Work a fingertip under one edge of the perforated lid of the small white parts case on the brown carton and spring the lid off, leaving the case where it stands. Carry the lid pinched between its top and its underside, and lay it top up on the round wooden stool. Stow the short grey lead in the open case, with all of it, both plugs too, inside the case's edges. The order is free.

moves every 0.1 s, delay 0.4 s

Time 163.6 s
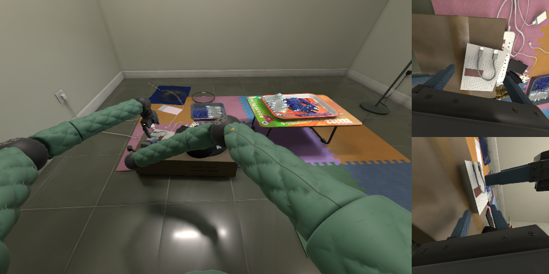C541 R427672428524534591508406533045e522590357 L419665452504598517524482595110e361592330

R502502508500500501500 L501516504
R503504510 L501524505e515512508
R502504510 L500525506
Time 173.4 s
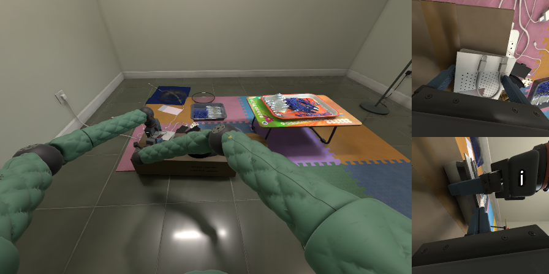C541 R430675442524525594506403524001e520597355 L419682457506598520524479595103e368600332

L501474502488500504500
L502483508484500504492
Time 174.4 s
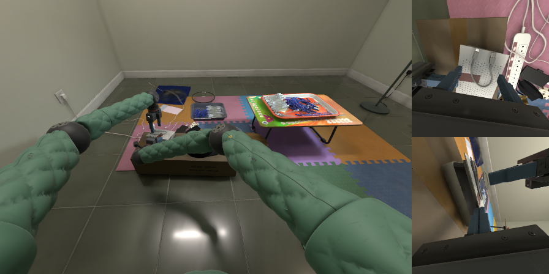C541 R430674442525525594506403524001e520597354 L420669460496599484525516595080e391589348

hold
R501499500 L500498499
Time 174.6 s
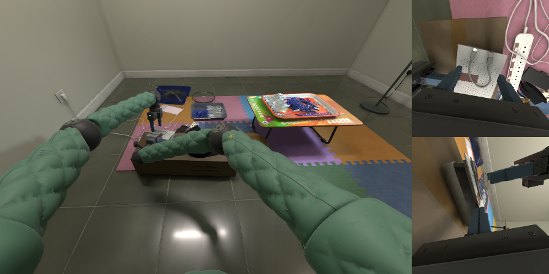C541 R430674442525525594506403524001e520597354 L420669461495598480525520595080e397589351

L500502498
L500507496499500500500
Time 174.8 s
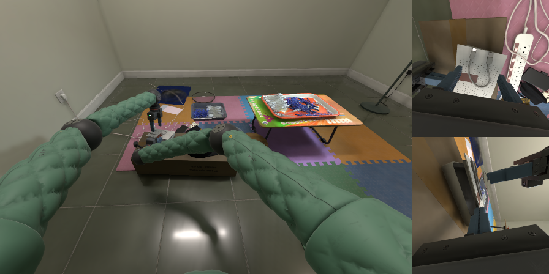C541 R430674442525525594506403524001e520597354 L420669461495598480525521595080e397589351

L500512495
L500512495
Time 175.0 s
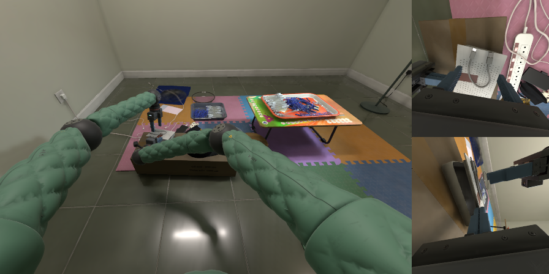C541 R430674442525525594506403524001e520597354 L420669461495598480525521595080e397589351

L500511495500500501500
L500508496
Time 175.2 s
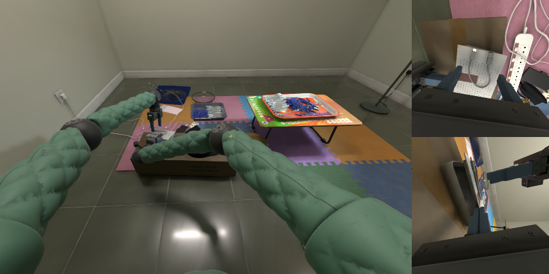C541 R430674442524525594506403524001e520597355 L420670461495598480525520595080e397589351

R500498499 L500505498
hold
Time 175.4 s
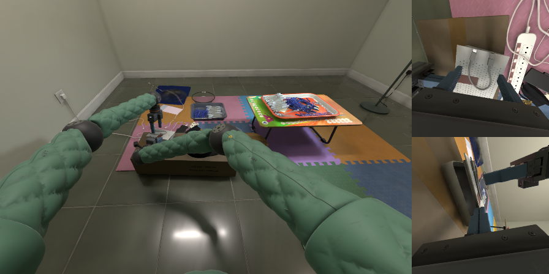C541 R430674442525525594506403524001e520597354 L420673460495598479525521594080e398591350

hold
L500499499500500500460
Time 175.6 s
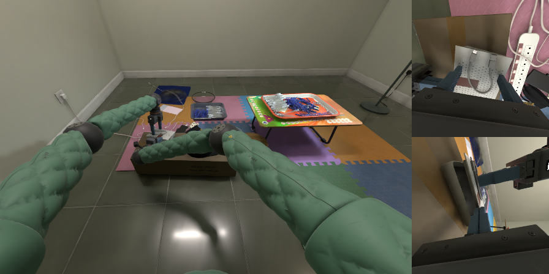C541 R430674442525525594506403524001e520597354 L420676459495598479525522594080e398592350

L500499499500500500460
L500499499500500500460
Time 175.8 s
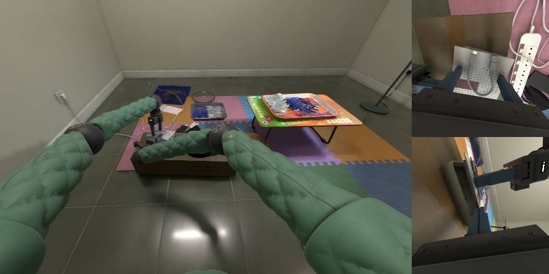C541 R430674442525525594506403524001e520597354 L420677459494598479525522594080e398593350

L501499498500500500460
L501499498500500500490
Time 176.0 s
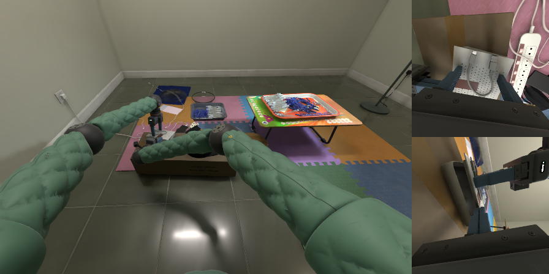C541 R430674442525525594506403524001e520597354 L420677459494598479525522594080e398593350

L500499498500500500490
L500499498500500500490
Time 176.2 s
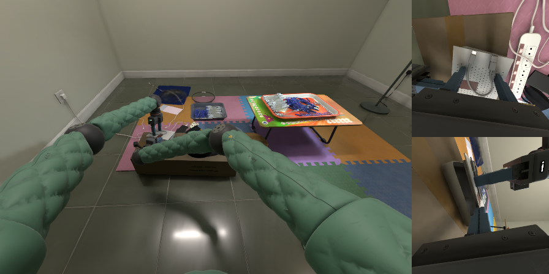C541 R430674442524525594506403524001e520597355 L419677459495598479525522594044e398593350

L500499498500500500490
L500499499500500500490
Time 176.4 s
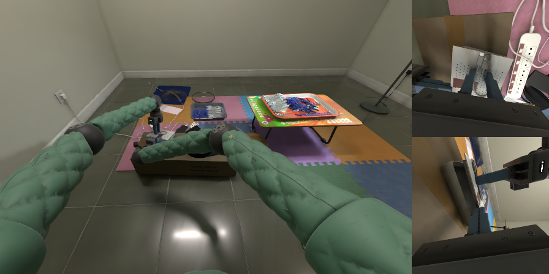C541 R430674442524525594506403524001e520597355 L420677459495598479525521594026e398593350

L500499499500500500492
L500499499500500501490
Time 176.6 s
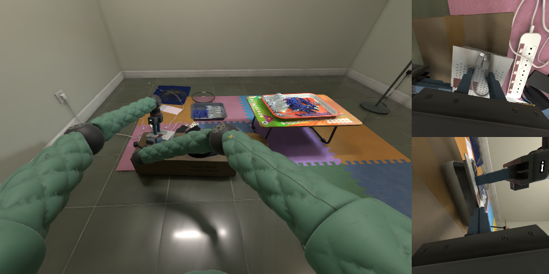C541 R430674442524525594506403524001e520597355 L419677459495598479525521594033e398593350

L500499498500500501492
hold
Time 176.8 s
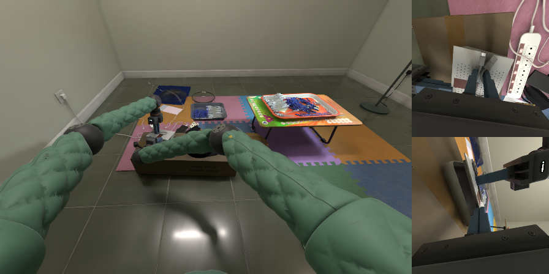C541 R430674442524525594506403524001e520597355 L420677459495598479525521594024e397593350

L501499499500500500493
L501499499500500500495
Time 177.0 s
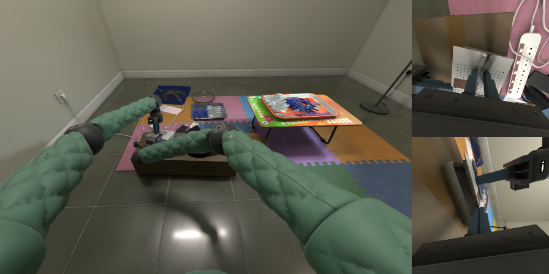C541 R430674442524525594506403524001e520597355 L419677459495598479525521594009e398593350

hold
hold
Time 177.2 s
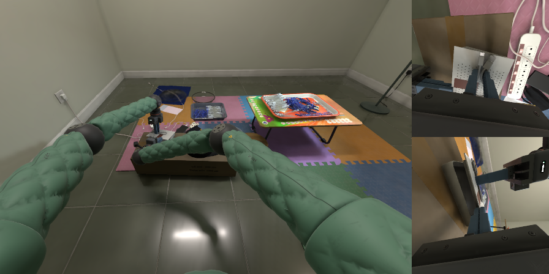C541 R430674442524525594506403524001e520597355 L419677459494598479525522594009e398593350

hold
L501490500
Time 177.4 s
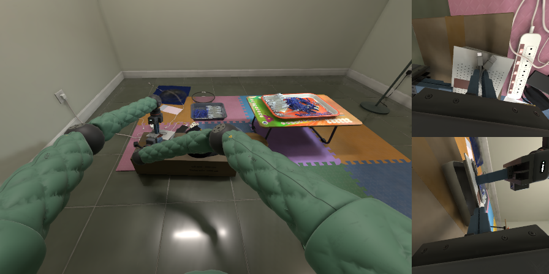C541 R430674442525525594506403524001e520597354 L419677459494598479525522594007e398593350

L500481502
L495468502503500499500e491487501
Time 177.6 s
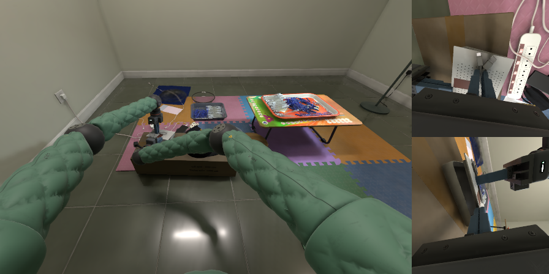C541 R430674442525525594506403524001e520597355 L420677459494598479525522594007e398593350

L489461500505500498500
L482456497507500498500
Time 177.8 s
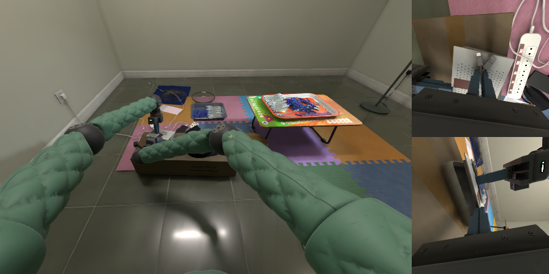C541 R430674442525525594506403524001e520597354 L420677459494598479525522594007e398593350

L480455494509500498500
L478456494510500497500
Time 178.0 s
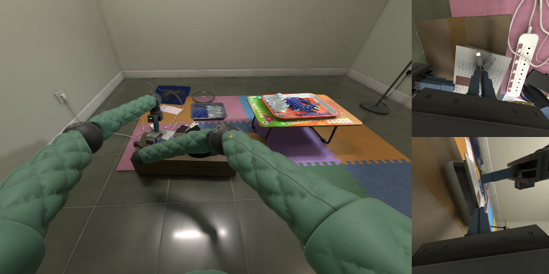C541 R430674442525525594506403524001e520597354 L420673460494598479525521594007e397592350

L480460494509500497500
L485469495506500498500
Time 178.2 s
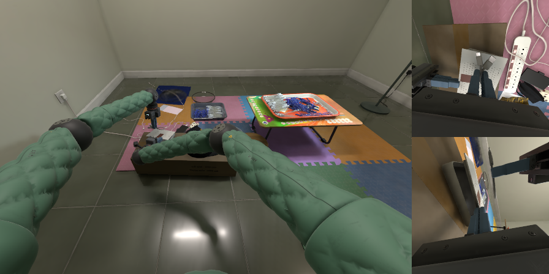C541 R430674442525525594506403524001e520597354 L417664460496599484525517595007e390587349

L490477497504500499500
L495488499502500499500
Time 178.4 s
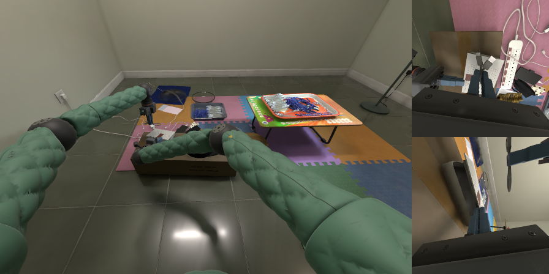C541 R431674442525525594506403524001e520597355 L411653458498600493526508596007e375583342

R501498500
L500498499
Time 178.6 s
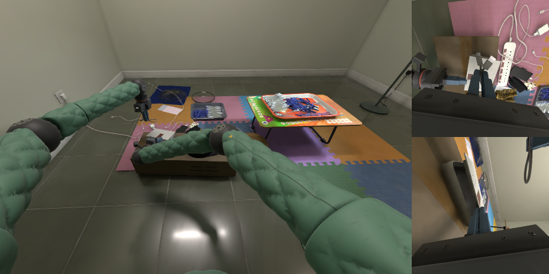C541 R431674442524525594506403524001e521597355 L407646457499600498526503597007e369581339

R501498500 L500498499501500500500
Le504501503
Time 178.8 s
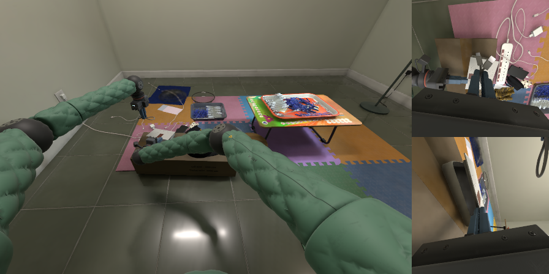C541 R430674442525525594506403524001e520597355 L406644457500600499526501597007e367580338

R500498499
hold
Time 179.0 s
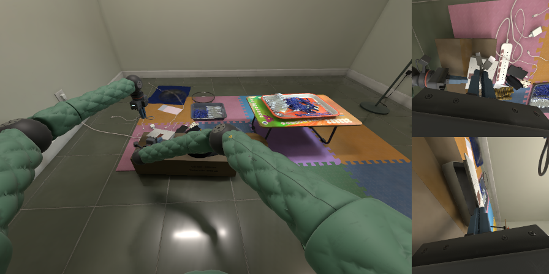C541 R431674442525525594506403524001e520597355 L406644457500600499526501597007e367580338

L500498499
hold
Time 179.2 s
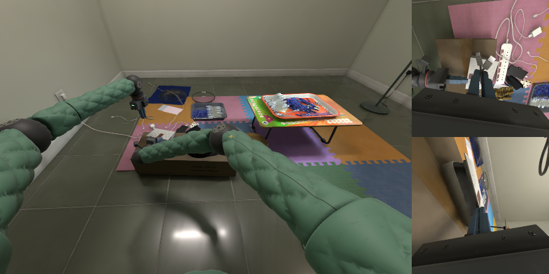C541 R431674442525525594506403524001e521597355 L406644457500600500526500597007e367580337

R500493498
R500484496
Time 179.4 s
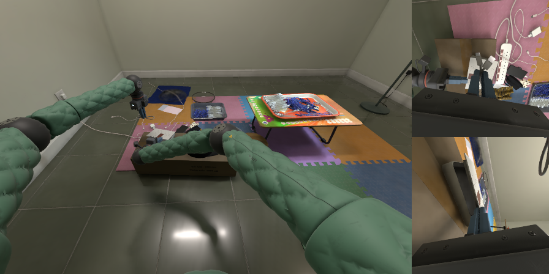C541 R431674442525525594506403524001e521597355 L406644457500600500526500597007e366579337

R502473493
R506464489501499500500e516480510
R515461485501497500500e527474515 L501498499
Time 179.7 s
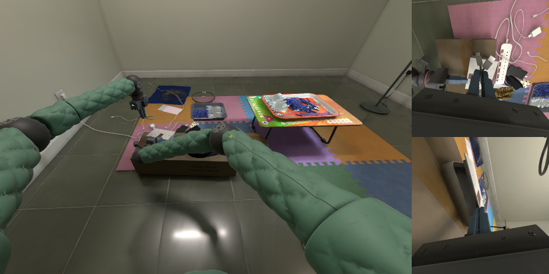C541 R430674442525525594506403524001e521596355 L406644457500600500526500597007e366579337

R526462480502495500500e539473517
R536468479502494500500e546475516
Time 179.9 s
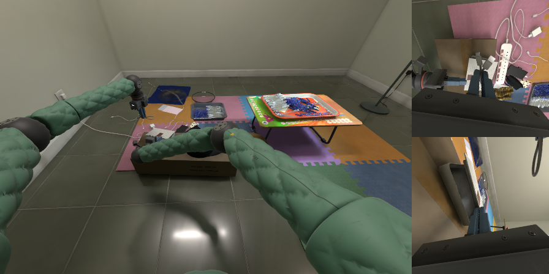C541 R430670441525525594507403524001e522595355 L406644457500600500526500597007e366579337

R542470479503494500500e552477513
R547476482503495500500e551479510
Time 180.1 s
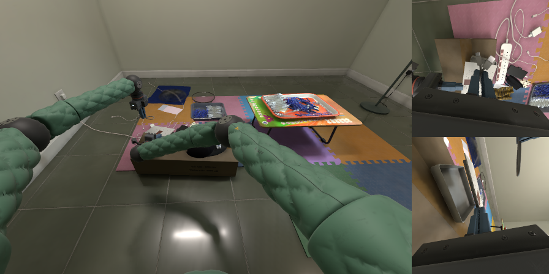C541 R432663438523524594506403524001e525590358 L406644457500600500526500597007e366579337

R551483486502495500500e552482507
R553489491502496500500e552486504
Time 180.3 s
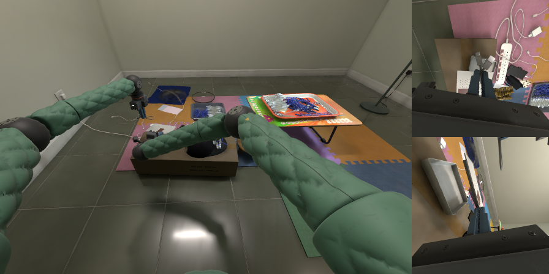C541 R438655434519523595505403523001e534583362 L406644457500600500526500597007e366579337

R557494495502497500500e553491501
R556498498502497500500e549491499 L503502499
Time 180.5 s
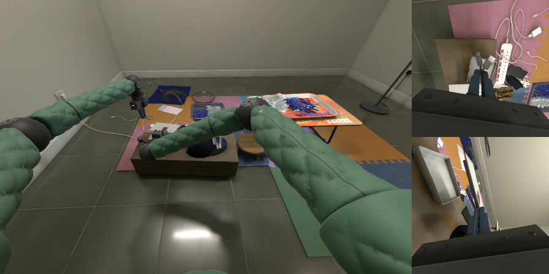C541 R447650430515522596504402521001e545577365 L406644457500600500526500597007e366579337

R556499499501497499500e547491497 L509509498
R556499499501497500500e547492495 L515517497
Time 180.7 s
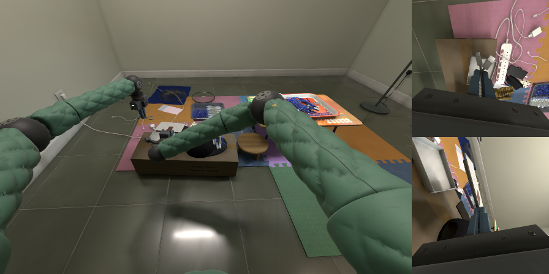C541 R457647427511520597503402520001e556572367 L406644457500600500526500597007e366579337

R556499499501497500500e548493493 L518521497
R555499498501497500500e555505488 L520522497
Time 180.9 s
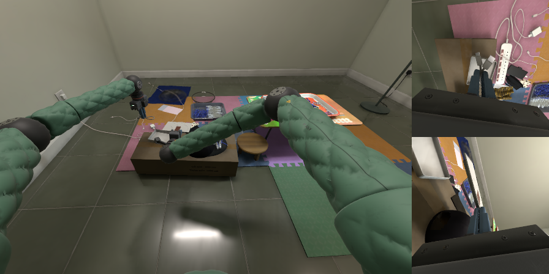C541 R469646426509519598503402519001e568569367 L406644457500600500526500597007e366579337

R555498498502497500500e562513483 L521523497
R556498498502497500500e559509481 L520522497
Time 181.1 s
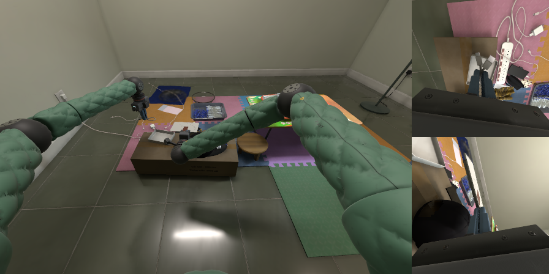C541 R481646426507518598502402518001e578565367 L408647457500600499526500597007e366580337

R556500498501497500500e561515476 L519525496
R556499499502497500500 L519523496
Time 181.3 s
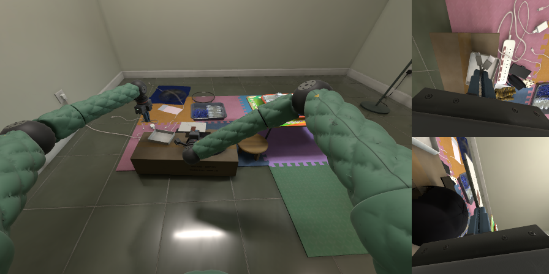C541 R492646426504518598502402518001e589562365 L412651456500600500525500597007e368582338

R555502499e556515471 L517518497
R555504499501498500500e554516468 L511511498
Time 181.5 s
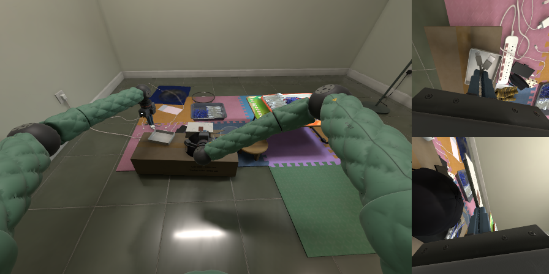C541 R503646425502516599501401516001e602564362 L416657456500600500526500597007e370585339

R556510498501498500500e548513469 L505505499
R552512499502498500500
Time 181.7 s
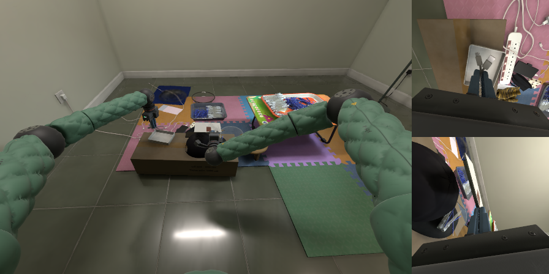C541 R515646425500516599501401516001e615566357 L420663455500600499526500597007e371587339

R552518499501498500500e539518468
R550522499e534521469
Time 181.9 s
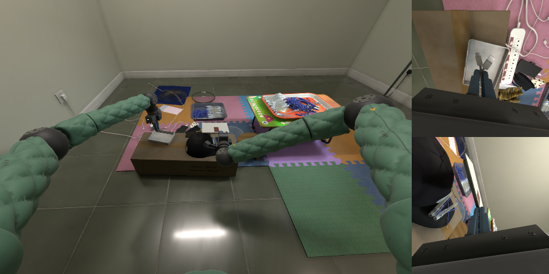C541 R527647425499515599501401515001e627568351 L423667454500600500526500597007e373590340

R550526499e526517474
R547527500e519512480 L500498499
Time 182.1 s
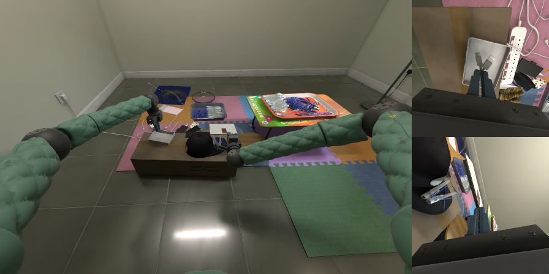C541 R538650424497514599500401514001e638570344 L423667454500600500525500597007e374591340

R546529500
R546530500e519522475
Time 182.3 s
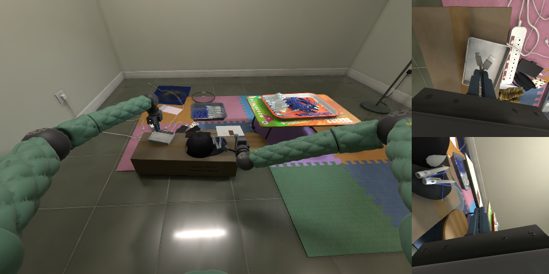C541 R549654424496514599500401514001e646572337 L424667454500600500526500597007e374591340

R546530499
R545529499
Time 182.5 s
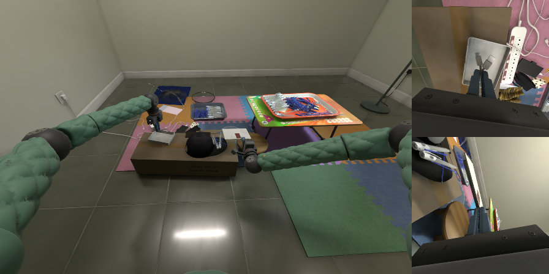C541 R559660424496514599500401514001e653576331 L423667454500600500526500597007e374591340

R544528500
R538524500e505509491
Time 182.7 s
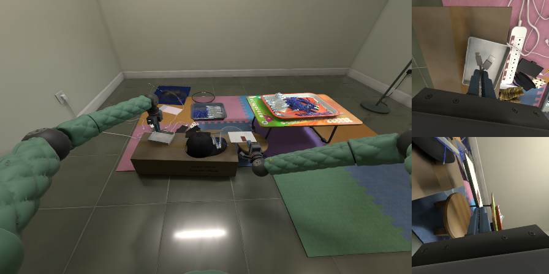C541 R571668424496514599500401514001e659580324 L424667454500600500526500597007e374591340

R528517499e502507495
R517509500e499506499
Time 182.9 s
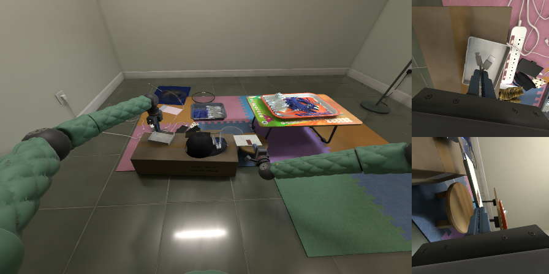C541 R578673424496514599500401514001e661582321 L423667454500600500526500597007e374591340

hold
R501499500
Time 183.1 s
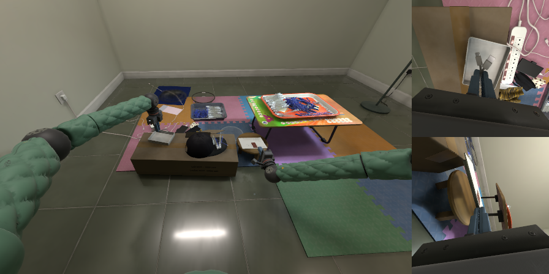C541 R587680424496514599500401514001e664585317 L423667454500600500525500597007e374591340

hold
hold
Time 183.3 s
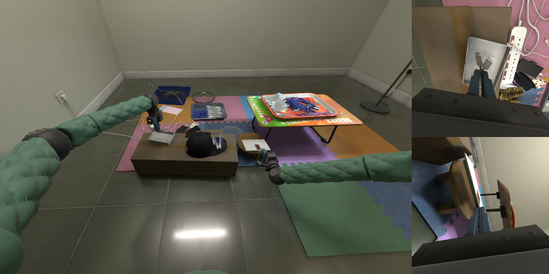C541 R593683424496514599500401514001e665585315 L423667454500600500526500597007e374591340

hold
hold
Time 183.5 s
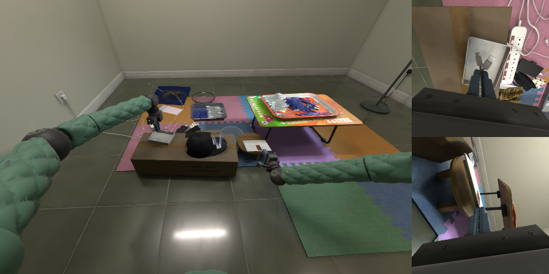C541 R593684424496514599500401514001e665586315 L423667454500600500526500597007e374591340

R498498500 L499499500
hold
L499499499
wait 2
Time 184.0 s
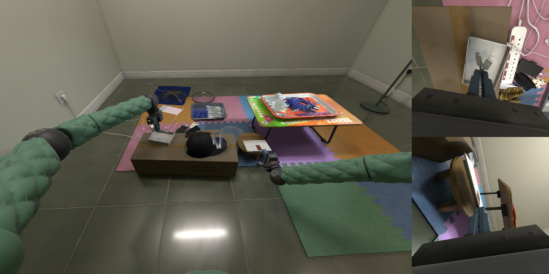C541 R593684424496514599500401514001e665586315 L423667454500600500526500597007e374591340

hold
R500499509501500500500 L500507500
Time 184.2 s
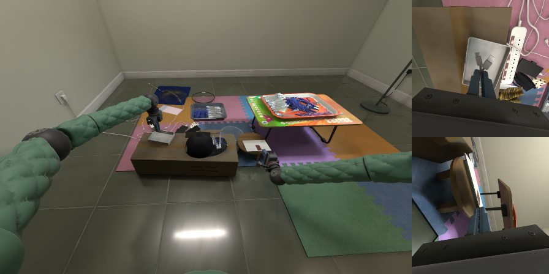C541 R593684424496514599500401514001e665586315 L423667454500600500526500597007e374591340

R499501519 L500517501
R499503529e483509517 L500525501
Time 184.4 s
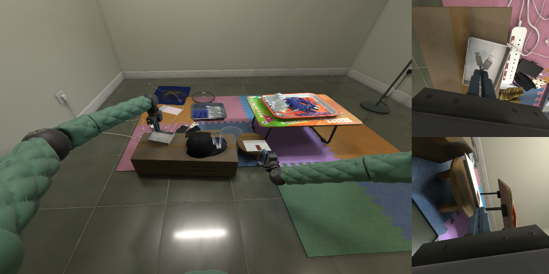C541 R593684424496514599500401514001e665586315 L423667454500600500526500597007e374591340

R500503532501500500500e480508520 L500526502
R499504531e479509520 L499524501
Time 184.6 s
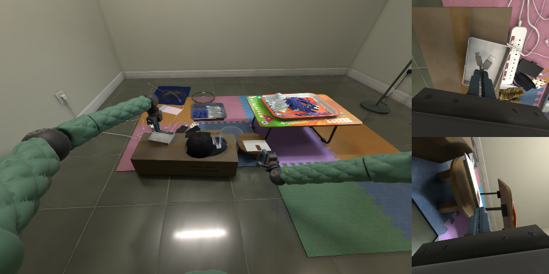C541 R593684425496514599500401514001e665586315 L423668454500600500526500597007e373591340

R499508526e480512517 L499522500
R499510518 L500517500
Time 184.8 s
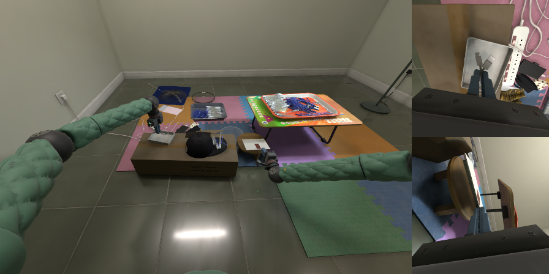C541 R593685430496513599500401513001e663587317 L423673455500600499526501597007e375593340

R499509509 L501511500
R500505504 L500506500
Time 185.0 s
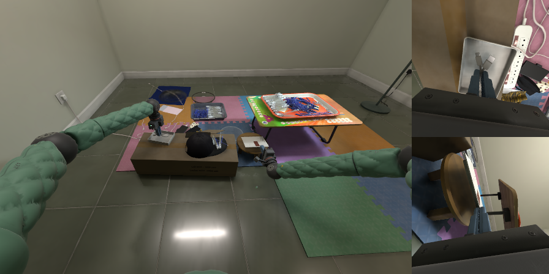C541 R593686437496513599500401513001e660588320 L423678455500600499526501597007e377595340

hold
hold
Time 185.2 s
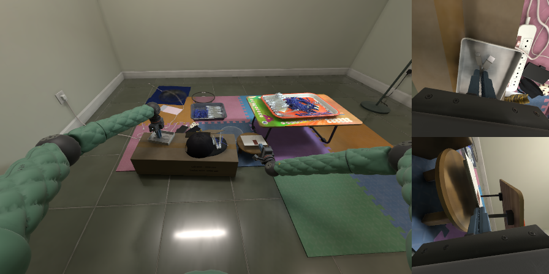C541 R593688442495513599500401513001e657589323 L423683455500600499526501597007e378598340

hold
hold
